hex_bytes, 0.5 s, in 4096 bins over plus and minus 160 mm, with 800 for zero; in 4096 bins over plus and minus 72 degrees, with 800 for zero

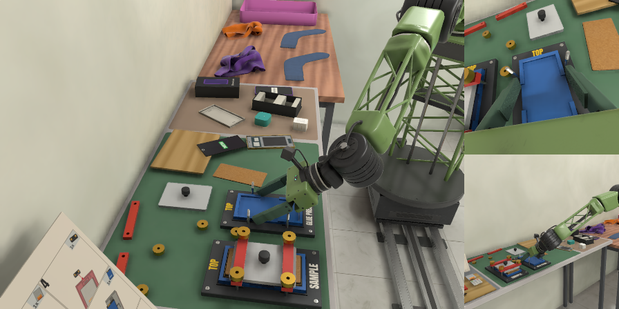R 67 625 697, -78 61 11, 14 0 99, 85. Base. Camera 1470, 0 57 82, 100 0 0

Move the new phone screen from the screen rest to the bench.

88B80679A80080080026A800800800
